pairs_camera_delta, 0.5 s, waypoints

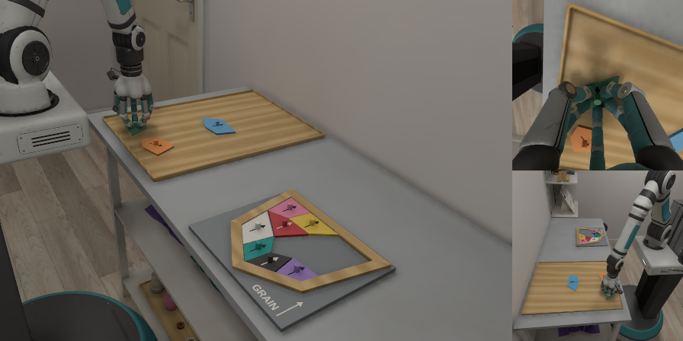R -360 -145 1404, -6 86 51, 100 8 -2, 24, tips 0 -20 146, 20 -6 146, 12 16 147, -12 16 147, -20 -6 146. Base. Camera 641, 6 -86 -51

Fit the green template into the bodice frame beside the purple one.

position x=+0 y=+1 z=+0 grip=-17 thumb thumb_x=+0 thumb_y=+9 thumb_z=+0 index index_x=-7 index_y=+3 index_z=+0 middle middle_x=-5 middle_y=-7 middle_z=+0 ring ring_x=+5 ring_y=-7 ring_z=+0 little little_x=+9 little_y=+3 little_z=+0 | base forward=+1 left=+0 turn_left=+0.0
